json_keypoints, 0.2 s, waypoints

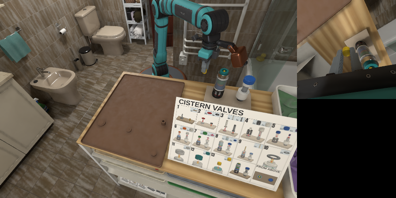R 708 123 219, 0 -1 -100, -67 75 0, 18. Base. Camera 1304 -191 737, -67 2 -74, 15 98 -11
{"arm": {"points": [708.1, 124.2, 338.9, 720.6, 109.2, 219.0, 695.4, 137.4, 218.8]}, "base": [0.0, 0.0, 0.000]}

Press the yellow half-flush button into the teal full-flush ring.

{"arm": {"points": [720.4, 182.3, 360.5, 730.3, 171.5, 240.5, 711.1, 193.8, 240.6]}, "base": [0.1, 0.1, 0.000]}
